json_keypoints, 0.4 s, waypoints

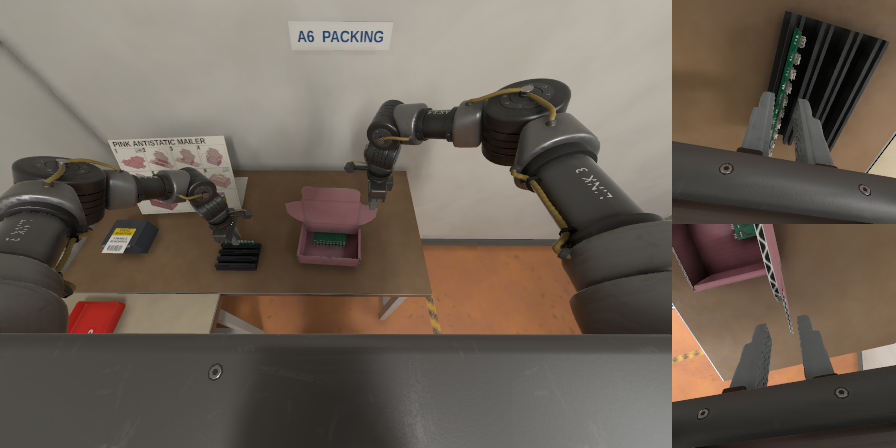R 581 -118 1017, 0 0 -100, 100 -6 0, 26. L 521 366 875, 0 0 -100, -100 -2 0, 19. Base. Head 0 58. Camera 119 0 1618, 53 0 -85, 0 -100 0
{"right": {"points": [580.5, -118.2, 1136.8, 557.8, -116.9, 1016.7, 603.3, -119.6, 1016.8]}, "left": {"points": [520.2, 366.1, 995.0, 501.1, 365.4, 875.0, 540.2, 366.1, 875.1]}, "base": [0.0, 0.0, 0.000], "head": [0.002, 1.010]}

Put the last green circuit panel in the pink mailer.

{"right": {"points": [580.6, -118.2, 1136.8, 557.8, -116.9, 1016.8, 603.4, -119.6, 1016.8]}, "left": {"points": [520.2, 366.5, 981.1, 501.3, 365.9, 861.0, 540.4, 366.5, 861.2]}}
